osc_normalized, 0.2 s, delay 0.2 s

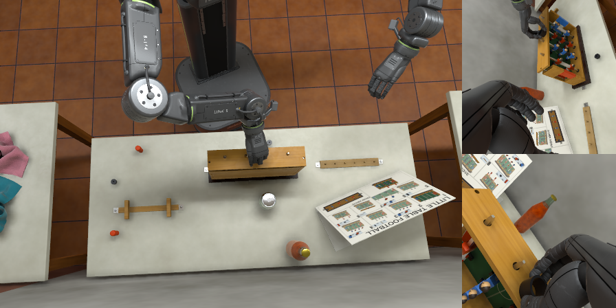R 522 -81 879, 3 -8 -100, 100 -8 3, 21, tips 12 21 104, 18 53 105, 3 55 105, -10 48 102, -23 73 92. L 502 321 990, 33 9 -94, -26 97 0, 50, tips 13 -8 105, 18 -71 105, 3 -71 105, -11 -71 102, -23 -73 92. Base. Camera 707 -250 1946, -20 8 -98, 40 92 0

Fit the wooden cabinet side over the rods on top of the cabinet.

[-0.004, 0.003, -0.024, 0.000, 0.000, 0.000, 0.85, 0.000, 0.000, 0.000, 0.000, 0.000, 0.000, 0.000, 0.000, 0.000, 0.000, 0.000, 0.000, 0.000, 0.000, 0.000, 0.000, 0.000, 0.000, 0.000, 0.000, 0.000, -0.26, 0.000, 0.000, 0.000, 0.000, 0.000, 0.000, 0.000, 0.000, 0.000, 0.000, 0.000, 0.000, 0.000, 0.000, 0.000, 0.000, 0.000, 0.000]
